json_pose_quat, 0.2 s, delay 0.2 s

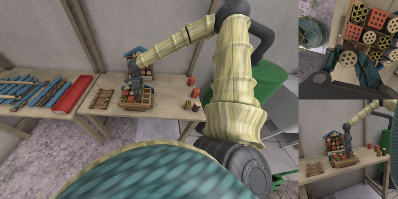R 661 -197 172, -1 0 -100, 87 -50 -1, 50. Head -26 49. Camera 120 -34 737, 58 -29 -76, -44 -90 0
{"arm": {"position": [0.661, -0.197, 0.172], "rotation": [0.001, -0.865, -0.501, 0.004], "gripper": 0.050}, "head": [-0.455, 0.863]}

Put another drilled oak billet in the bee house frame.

{"arm": {"position": [0.662, -0.196, 0.169], "rotation": [0.001, -0.865, -0.502, 0.002], "gripper": 0.040}, "head": [-0.453, 0.863]}
